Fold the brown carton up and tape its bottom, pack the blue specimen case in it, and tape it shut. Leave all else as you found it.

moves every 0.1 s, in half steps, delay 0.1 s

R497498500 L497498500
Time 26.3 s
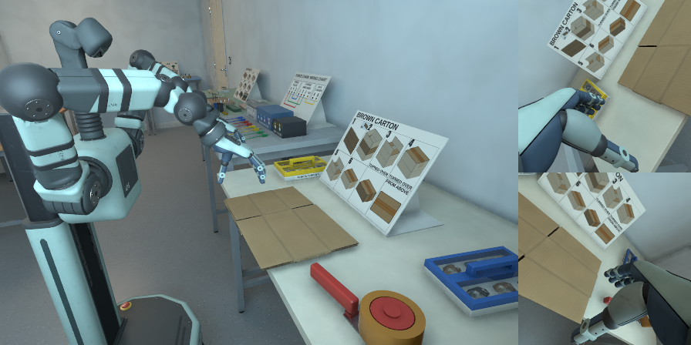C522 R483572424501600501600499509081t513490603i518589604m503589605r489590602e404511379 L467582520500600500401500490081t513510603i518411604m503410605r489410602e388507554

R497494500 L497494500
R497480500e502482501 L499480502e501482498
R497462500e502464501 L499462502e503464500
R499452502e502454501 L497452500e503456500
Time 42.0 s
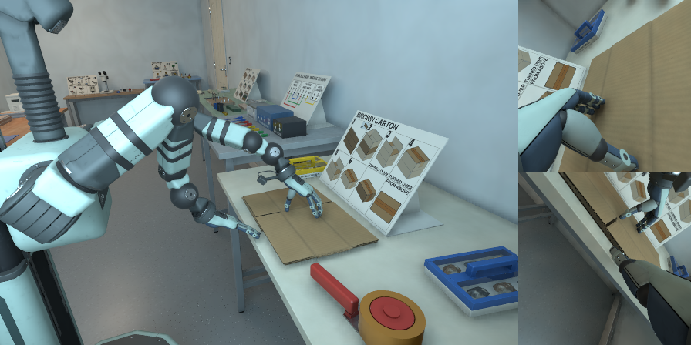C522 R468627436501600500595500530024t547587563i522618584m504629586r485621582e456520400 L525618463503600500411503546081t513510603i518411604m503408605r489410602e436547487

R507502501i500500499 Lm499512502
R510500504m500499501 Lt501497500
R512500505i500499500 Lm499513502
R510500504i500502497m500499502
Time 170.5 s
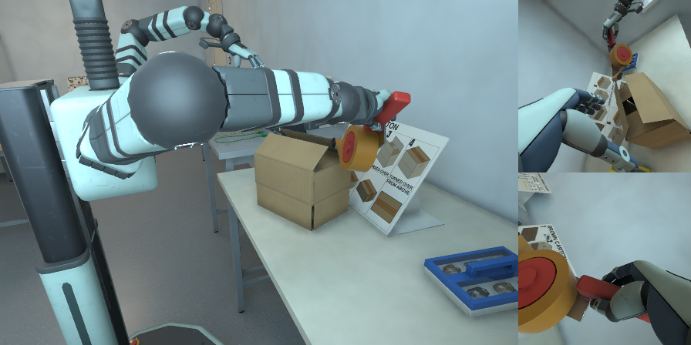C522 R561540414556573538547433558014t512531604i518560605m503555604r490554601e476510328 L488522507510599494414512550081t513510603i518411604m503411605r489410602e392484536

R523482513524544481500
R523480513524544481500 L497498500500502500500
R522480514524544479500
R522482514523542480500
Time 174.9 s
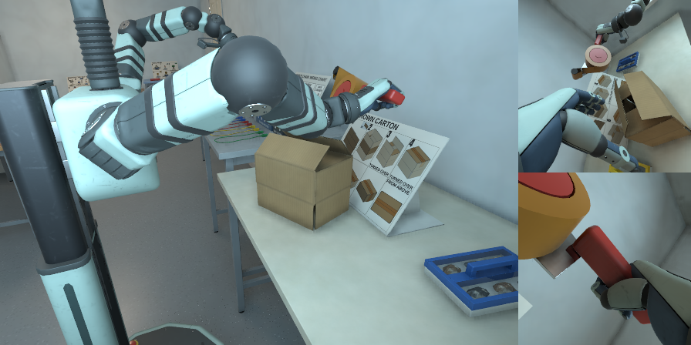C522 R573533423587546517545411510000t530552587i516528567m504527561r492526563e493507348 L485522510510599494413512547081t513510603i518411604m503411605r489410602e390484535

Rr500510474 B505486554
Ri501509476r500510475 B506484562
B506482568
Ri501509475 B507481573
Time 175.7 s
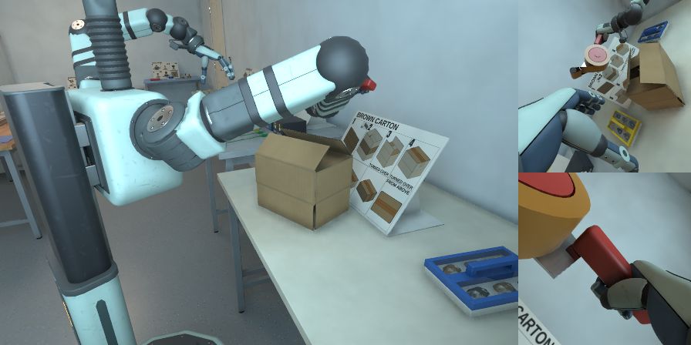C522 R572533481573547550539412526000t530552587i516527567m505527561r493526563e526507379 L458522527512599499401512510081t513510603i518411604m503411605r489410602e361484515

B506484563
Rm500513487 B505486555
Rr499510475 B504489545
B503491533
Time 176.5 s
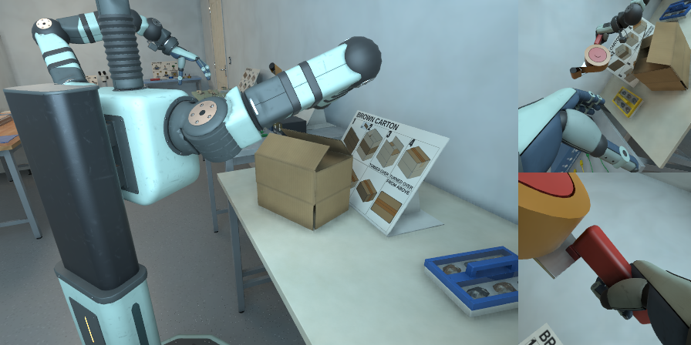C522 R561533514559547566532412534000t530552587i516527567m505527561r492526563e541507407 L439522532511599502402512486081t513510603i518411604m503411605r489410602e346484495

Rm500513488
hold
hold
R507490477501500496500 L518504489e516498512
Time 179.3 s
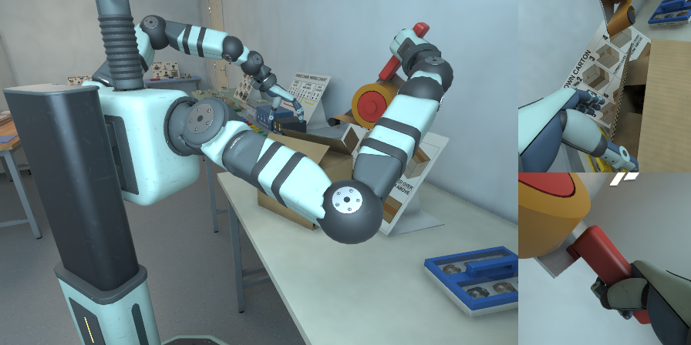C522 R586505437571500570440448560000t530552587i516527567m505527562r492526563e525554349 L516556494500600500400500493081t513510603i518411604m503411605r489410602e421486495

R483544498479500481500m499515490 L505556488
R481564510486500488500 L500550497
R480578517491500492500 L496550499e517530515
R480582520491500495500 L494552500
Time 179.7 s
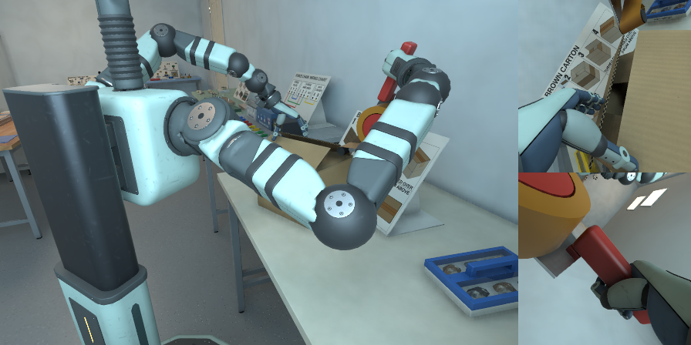C522 R582517437571500570434466567000t530552587i516528567m504527562r492526563e522554346 L518568492500600500400500493081t513511603i518410604m503411605r489410602e427491495

R483568517493500496500e479504484 L496546502
R487550512494500498500e484478478 L494538500
R490528505496500499500e490478484 L493526499
Re498492496
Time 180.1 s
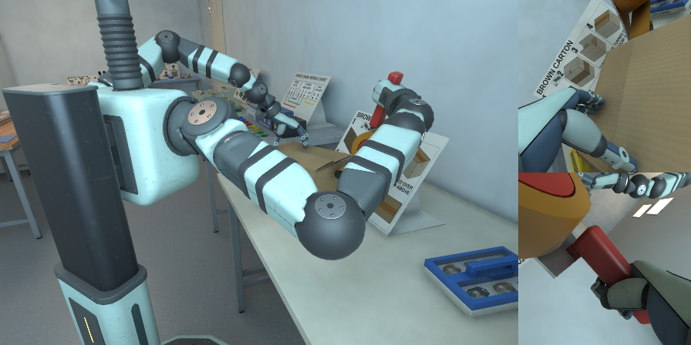C522 R579531440571501570433472569000t530552587i516528567m504527562r492526563e517555342 L519575492501600500400501493081t511511603i518411604m504411604r489410602e429496498

R499498502m501515490 L494514500t502499500m500500501
R499498502
Rr500510475 Lt503500500
R497496500500500500500
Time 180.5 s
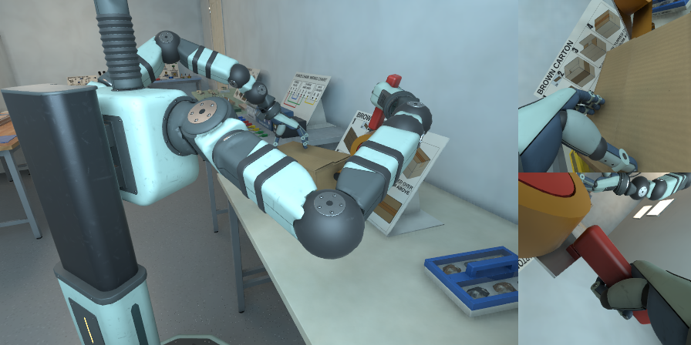C522 R579531440571501570433472569000t530552587i516528567m505527562r492526563e517554342 L519575492502600501400502493081t511511603i518411604m504410604r489410602e429496498

Rm500515491 Lt503499501m499500502
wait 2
Lt504499500
R499498504 L493516499
R495498512499498502500r499510475 L493520499498496506500t504500500
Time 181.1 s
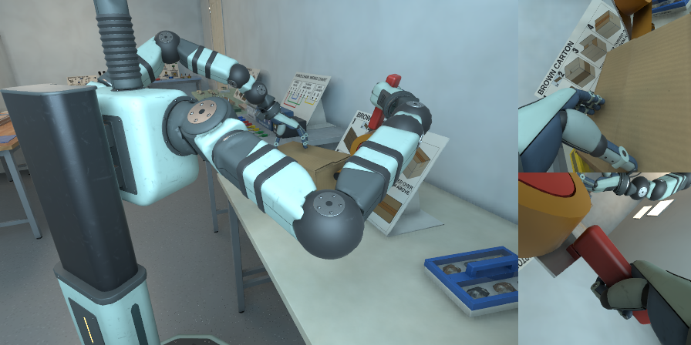C522 R579531440571501570433472568000t530552587i516528567m505527562r493526563e517554341 L519574492502600501400502493081t512510603i518411604m503410605r489410602e429496498

R490498518 L493522499499496507500
R484498524500498500500
R483496525500496500500m499516491 L493520499499498507500
R482496524 Lt504499500
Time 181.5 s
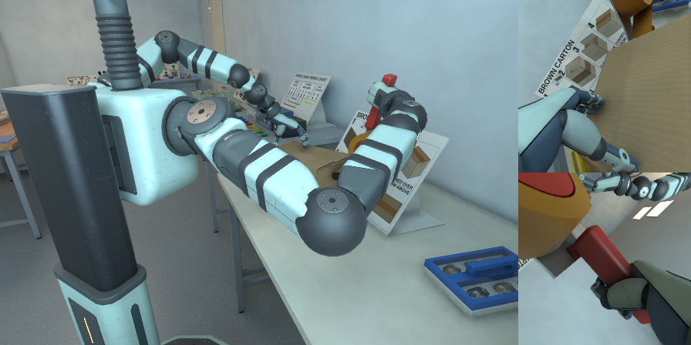C522 R577531443570501571432473568000t530552587i516527567m505527562r492526563e518553342 L519575492502600501400503491081t512511603i518411604m503410605r489410602e429496498

R481498521
R484498515 Lt504498500
R488498511 Lm500501501
R491498508t499503498 L493520499t504497500
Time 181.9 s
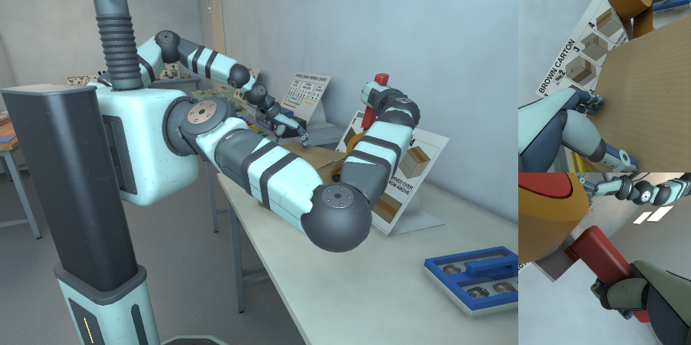C522 R575531447569501572430476567000t530552587i516527567m504527563r492526563e519552343 L519575492502600501400503490081t513511603i518411604m503409605r489410602e429496498

Rt499504498 Lt505496501m500502501
Ri502509475m501516491 Lt505495501
Rt499505498r501510474 Lt504496501m500503501
Rt499505497r501510475 Lm500503502
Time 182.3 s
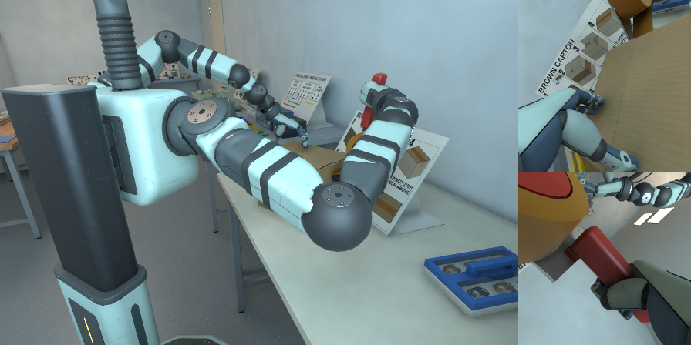C522 R575531447569500572430477567000t530552587i516527567m504527563r492526563e519552343 L519575492502600501400502490081t514510602i518411604m503409605r489410602e429496498

Rt498506496r501510474 Lt502497501
R495496503t498507495m501516491r501510475 Lm501504502
R497490503r501510474
R499482502t498507495r500510475 Lm501504502
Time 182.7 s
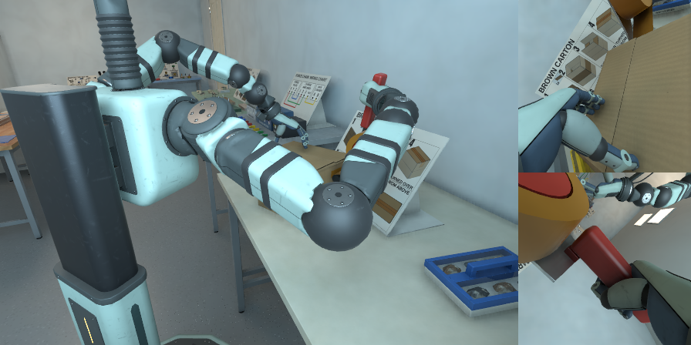C522 R575531447569501572430477567000t529553587i516527567m504527563r492527563e519552343 L519575492502600501401502490081t514510603i518411604m503409605r489410602e429496498

R496474502t498508495r500510474 Lt501497500m501504502
R493470502r500510475 Lm501505502
R495468503t498508494
R495468503 Lt500497500
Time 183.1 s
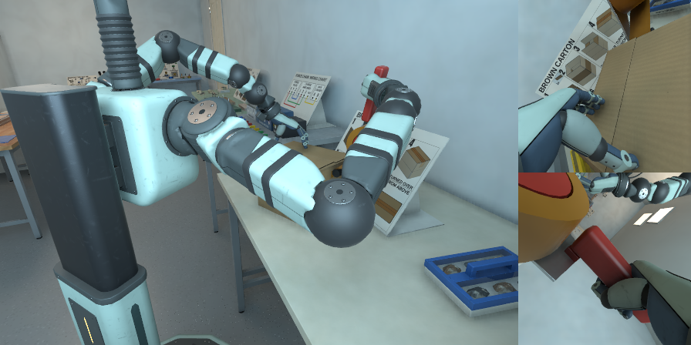C522 R575526447569501572430477567000t529553587i516527567m505527563r492527563e520551344 L519575492502600501401502490081t514509602i518411604m503409605r489410602e429496498

R496468502t498509493r501510474 Lm501506502
R497468500r501510475
R501464498506502508500r501510474 Lt499498501
R501468498t498509493r500510475 Lm501507503
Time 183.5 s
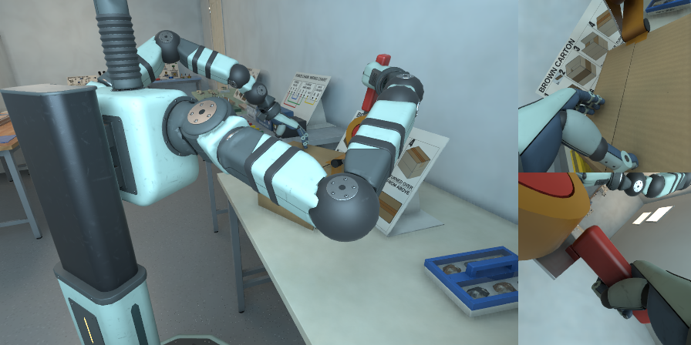C522 R575520447569501573430476567000t529554586i516527567m505527563r493526563e522549345 L519575492502600501401502490081t514509602i518411604m503409605r489410602e429496498

R499472502
R493482505 Lt498497500
R492498506503500503500 Lm501507502
R495512503
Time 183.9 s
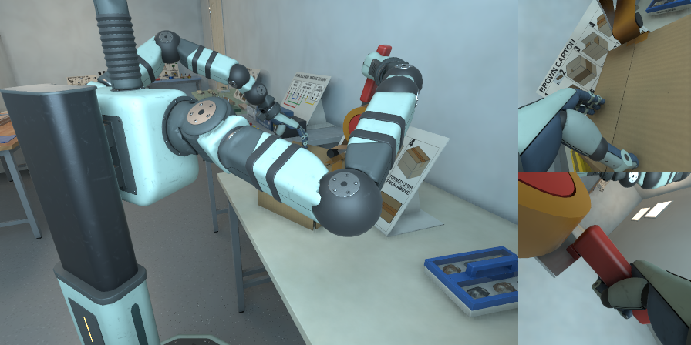C522 R575515447569501572431473567000t530554586i516528567m505527563r493526563e523548346 L519575492503600501401503490081t514508602i518411604m503409606r489410602e429496498

R497518503t497509493 Lt498498500
R497518503r499510475 Lt497498500m501508501
R497512503
R496508502 Lm501508502
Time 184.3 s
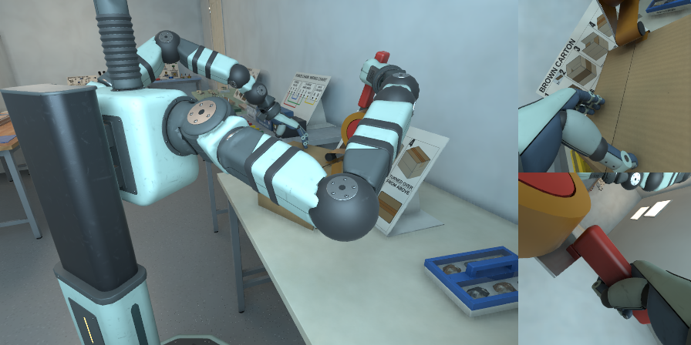C522 R574519448570500572431472567000t529554586i516528567m505527563r493526563e522550345 L519575492503600501401503490081t514508602i518411604m503409605r489410602e429496498

Rt497509492
hold
R499498502 Lm501509502
R500498500499500502500 Lt497498500
hold
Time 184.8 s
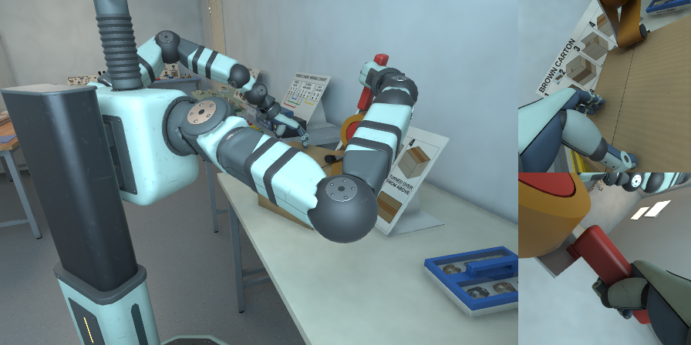C522 R574520448570500572431472567000t529555585i516528567m505527563r492526563e522550345 L519575492502600501401503490081t514508602i518411604m503409605r489410602e429496497

Rm499515490
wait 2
R496498505
Lm501509503
Rt497510492i501509475 Lt497498501
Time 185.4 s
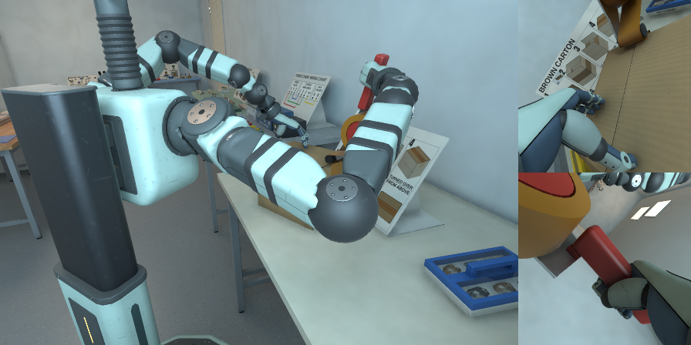C522 R574520448570501572431472567000t529555585i516528567m504527563r492526563e522550345 L519575492502600501401503490081t513508602i518411604m503410605r489410602e429496497

hold
hold
L490520499498502509500
hold
R499500502 Lt498498500
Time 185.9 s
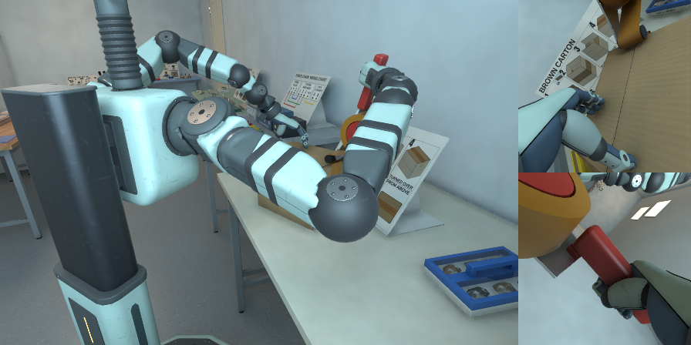C522 R574520448570501572431472567000t529555586i516528567m504527563r492526563e522550345 L519574492503600501401503490081t512508603i518411604m503411606r489410602e429496497

R497504500
R497506500 Lt499498500m502508502
R499506502
Lt500499500
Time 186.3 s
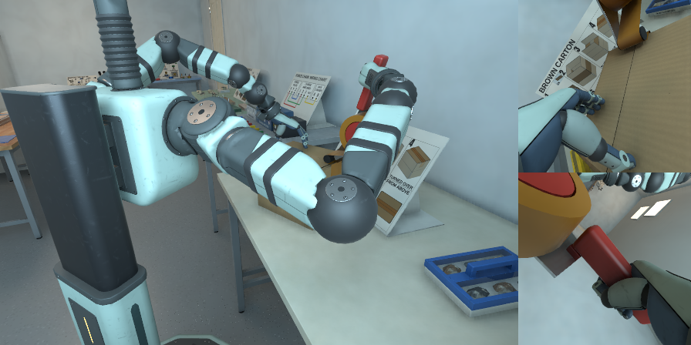C522 R574521448570501572431472567000t529555586i516528567m504527563r492526563e522550345 L519575492503600501401503490081t511507603i518411604m504410606r489410602e429496498

Lm501508501
Rr499510475
R499502502497500497500 Lt501499500
hold
R496502502m501515490
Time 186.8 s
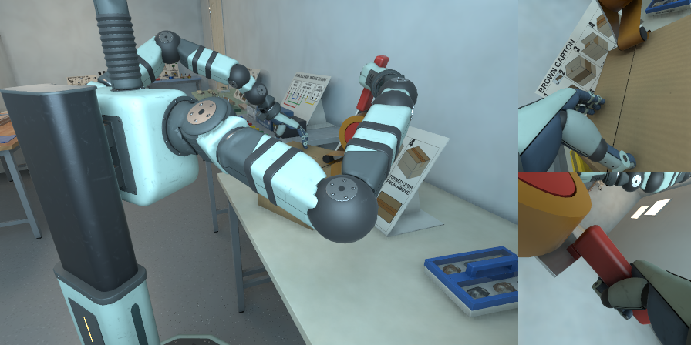C522 R574521448569502572431471567000t529555585i516528567m504527563r492526563e522550345 L519575492502600501401502490081t512507603i518411604m504411605r489410602e429496498

R496508505497500495500
R492512509 Lt501499500
R483512520497500495500 Lm500507502
R475510529 Lt502499501m500507503
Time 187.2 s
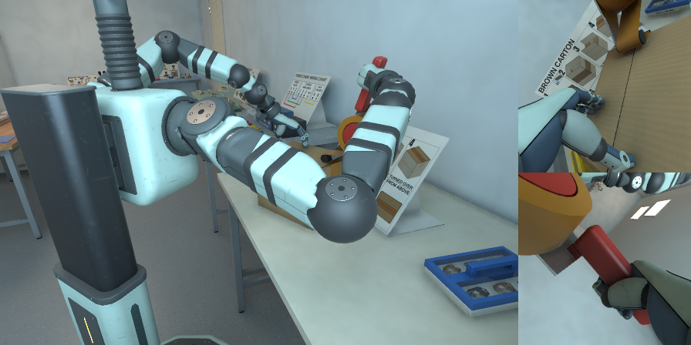C522 R573521449569501572431471567000t529555585i516528567m506527563r493526562e522550345 L519575492502600501400502490081t512507602i518411604m504411605r489410602e429496498

R472510532i500508475m499515490
R472512532 Lm500507503
R472510532 Lt502499500
R471510533
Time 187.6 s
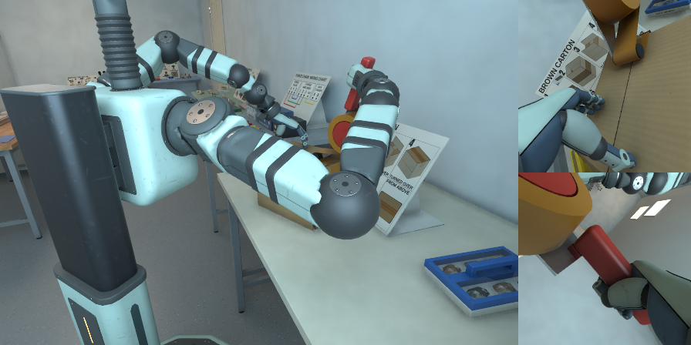C522 R567521455569501572431471567000t529555585i516528567m505527563r493526562e523549346 L519575492503600501400503490081t513507603i518411604m504411606r489410602e429496498

R471510533 Lm500506502
R474512530
R479510524r498510475
R485510517t497509493 Lm499505502
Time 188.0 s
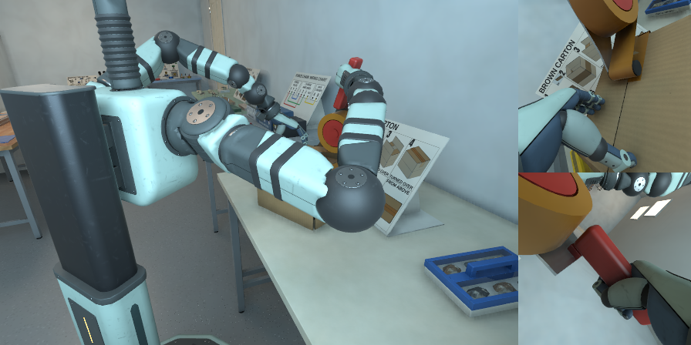C522 R562522460569502572431471567000t529555585i516528567m505527563r493526562e525548347 L519575491503600501400503490081t513507603i518411604m504411606r489410602e429496498

hold
R496510507
hold
Lt501500500
hold
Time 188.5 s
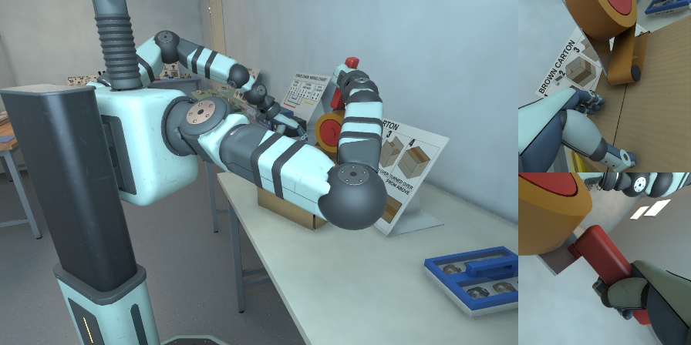C522 R561521462569501572431471567000t529555586i516528567m505527563r492526562e526547348 L519575491503600501400503491081t513507603i518411604m503411606r489410602e429496498

Rm499515490
Rt497508492 Lm500504501
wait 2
Rt498508493 L490518502
L480500498
R498510506 L468480493498500506500m500504502
R495506506t498508494 L457466489498504496500t499503501
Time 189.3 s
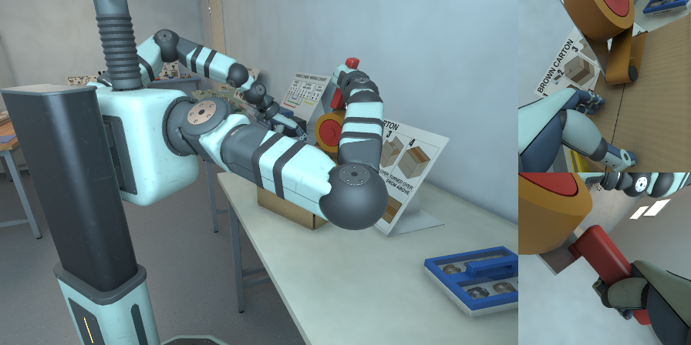C522 R561522462569502572431470566000t529555585i516528567m504527563r492526562e526547348 L516574491501600500400501491081t514506603i518411604m503411606r489410602e428495498

R490504505 L451464480500510484500t499504501m500499500
R488504505r499510475 L449482476498516475500t499503500m500497499
R486504509 L452498476498518469500
R481506518 L453508477497518468500m500498499
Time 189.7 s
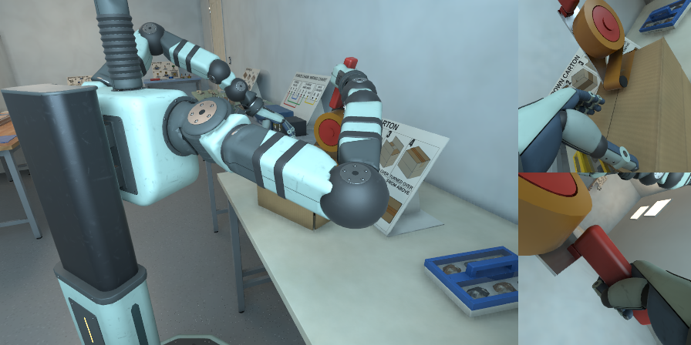C522 R560521463569501572431471567000t529555585i516528567m504527563r492526562e526547348 L507569487515599499401515499081t513510603i518411604m503412606r489410602e417490503

R476506524 L455512476498518466500
R471508527 L455512476496520465500
R468508530 L456510477497518468500
R467508532t498508494 L465514482497514473500
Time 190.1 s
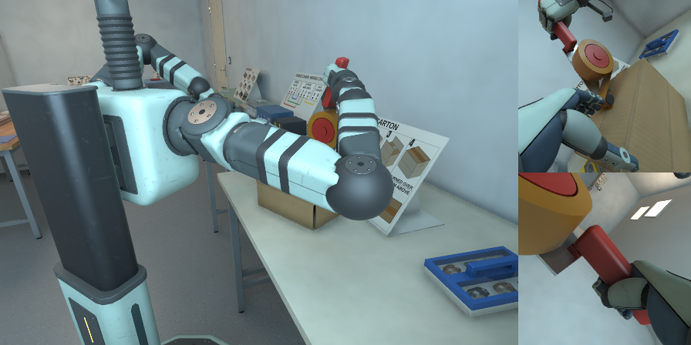C522 R556521468569501572431471567000t529555585i516528567m504527563r492526562e528545350 L499571481538592494409539512081t513510603i518411604m503411605r489410602e405496514

R467508532 L475520486497510479500
R468508530 L488528492499506489500
R467508532 L500530497
R467508532 L506532500
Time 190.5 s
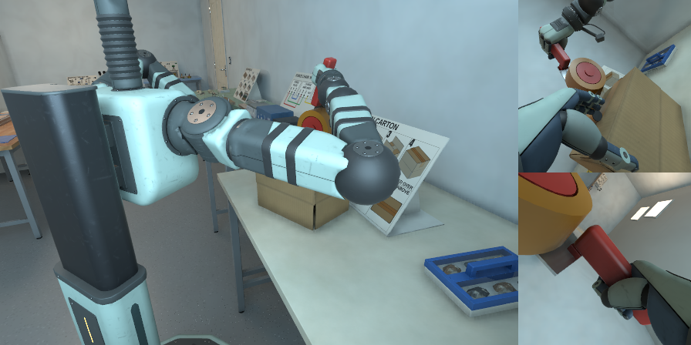C522 R549521475569501572431471567000t529555586i516528567m504527563r492526562e532542354 L495576479549587490415550517081t513510603i518411604m503411605r489410602e400507522

R465508531m500515490 L504532498498500499500
R465510531 L500528500
R467510532 L499518502
R467510532 L499510502
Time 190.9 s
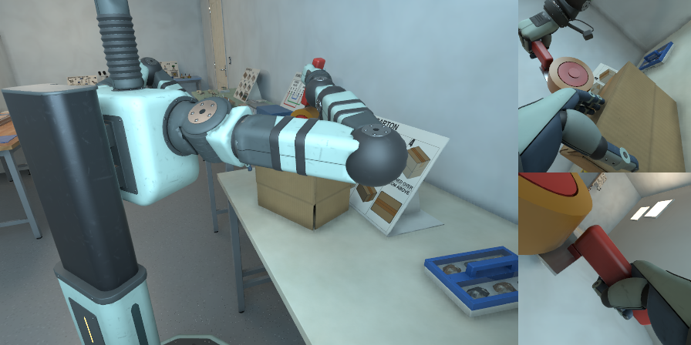C522 R543522481569501572431471567000t529555586i516528567m505527563r492526562e536537360 L496582479549586490415550517081t513510603i518411604m503410605r489410602e403514523

R467510532
R465506533494500492500
R464500538491500489500
R455482545488500484500 Li500502501
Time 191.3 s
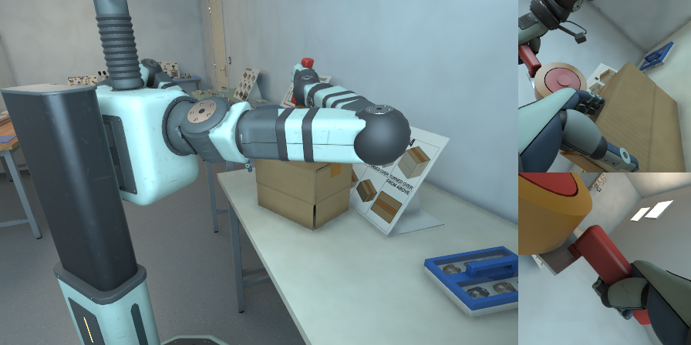C522 R537521488569502572431471567000t529555586i516528567m505527563r492526562e540532367 L496582479550586490416551517081t513510603i518410604m503409605r489410602e403515523

R447464552482502478500 Lm501503501
R438456558477502475500
R434452562476502473500t498508493
R432466565473502473500 Li499503500m500504501
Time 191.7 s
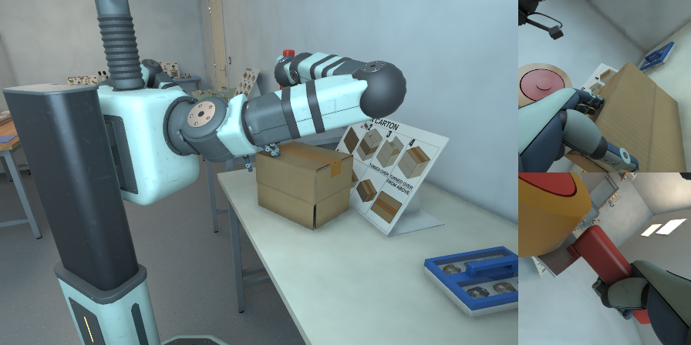C522 R526514500569502572428491569000t529555586i516528567m504527563r492526562e543517382 L496583479550586490416551517081t513510603i518410604m504409605r490410602e403515523

R429482565473502473500
R429494568473502473500
R429498568471500475500e433422606 Li499503501m500505501
R431506567470500474500 Li500505502
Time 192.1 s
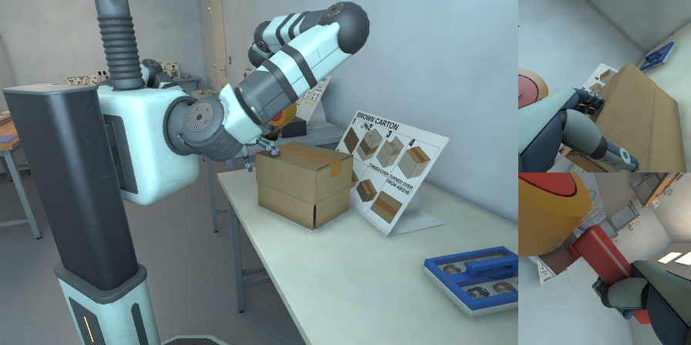C522 R511511515570502571430518569000t529555585i516528567m504527563r492526562e534493405 L496582479550586490416551517081t513510603i517410603m504409605r489410602e403515523

R432516565470500474500 Li500507502
R435528565470502474500 Li500509502
R437538562470502474500i501508475 Li500511503m500505502
R439544561471500472500e414496592 Li499512503
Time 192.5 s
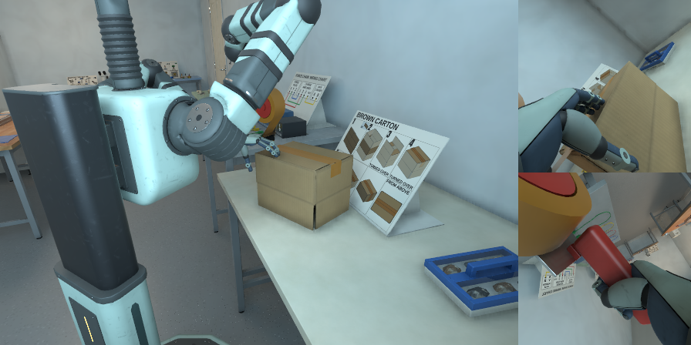C522 R497516530571504571436546562000t529555585i516528567m505527563r492526562e516481426 L496582479550586490416551517081t513510603i518412604m503410605r489410602e403515523

R441548558471498472500e415508588 Li499513503
R449554549473500476500e420516576
R457558540476500479500
R471552527480500483500
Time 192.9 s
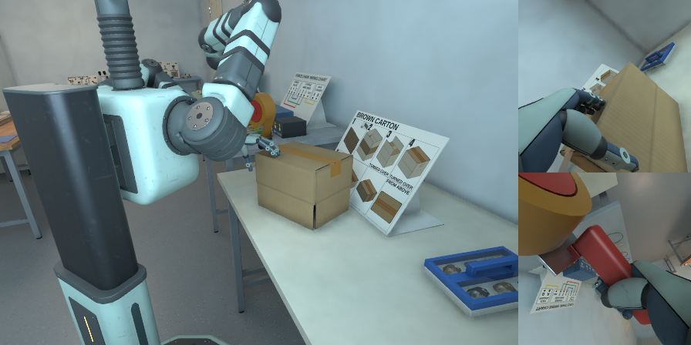C522 R485527542571504570447568551000t530555585i516528567m505527563r492526562e498482444 L496582479551586490416552517081t513510603i517414605m504411606r490410602e403515523

R482540514486500488500 Lm500503500
R493522505
R498506499494500498500
Lm499502500
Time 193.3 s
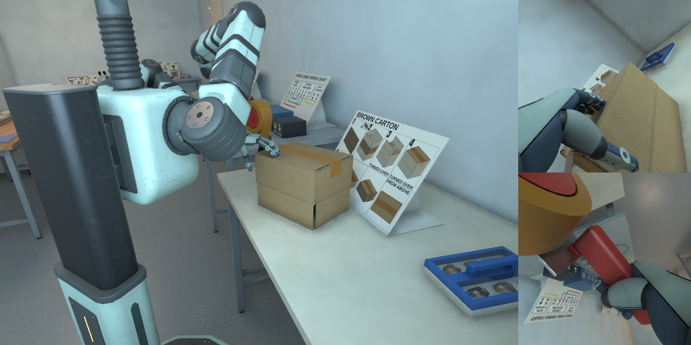C522 R481535546572504570452575546000t530555585i516528567m505527563r492526562e489485451 L496582479551586489416552517081t513510603i517414605m504411606r490410602e403515523

hold
Li500511502
hold
R501498496497500497500
R502498494r500510476 Lm500501500
hold
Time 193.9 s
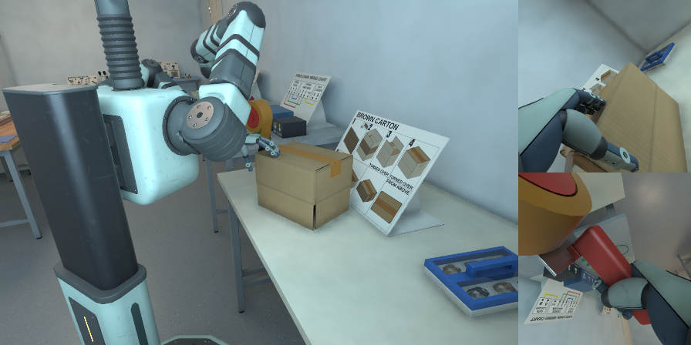C522 R481535546572504570452575545000t530555585i516528567m505527563r492526562e489485451 L496582479551586489416552517081t513510603i518415605m503411605r489410602e403515523

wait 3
Lm500501500
R501498496t498507493r499510475
R504498493 L498512499
R506498490 L498516499m500500501
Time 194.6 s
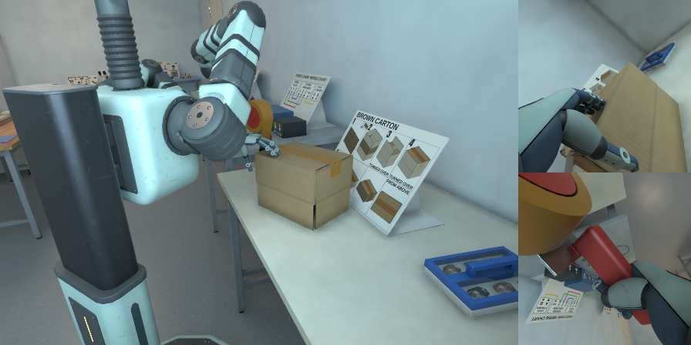C522 R482535545572504570452576545000t530555585i516528567m505527563r493526562e489485451 L496582479551586489416552517081t513510603i518414605m503411605r489410602e403515523

R510498485 L496518499
R515498483 L497518500
R516498485
R515496486
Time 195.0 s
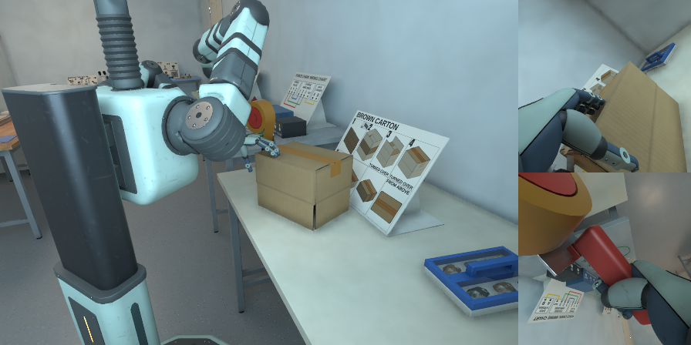C522 R484535543572504570452576545000t529555584i516528567m505527563r493526562e492484449 L496583479551585489417553517081t513510603i518413604m503409605r489410602e403516524

R512496486t498507495 L498516499
R509498489 Lm500503500
R504498493496500499500r498510476
hold
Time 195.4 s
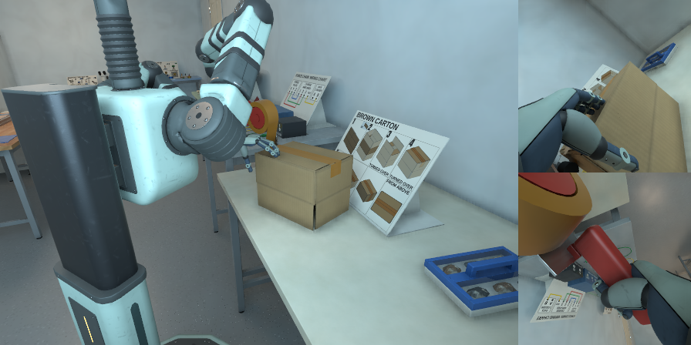C522 R486534541572504570452576545000t530555585i516528567m505527563r493526562e494483447 L496583479552585489417553517081t513510603i518413604m503409605r490410602e403516524

hold
R501498498 Lm500503501
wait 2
R504500493
R506498490i500508475 Lm500504501
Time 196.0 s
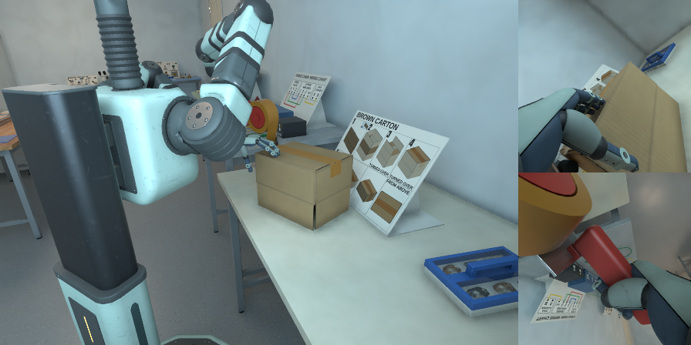C522 R486534541572504570452576544000t530555585i516528567m505527563r492526562e494483447 L496583479552585489417553517081t513510603i518413604m503410605r489410602e403516524

R509498489r499510476e515504498
R509498489e514506499
R508500491e507502498
Re501500498
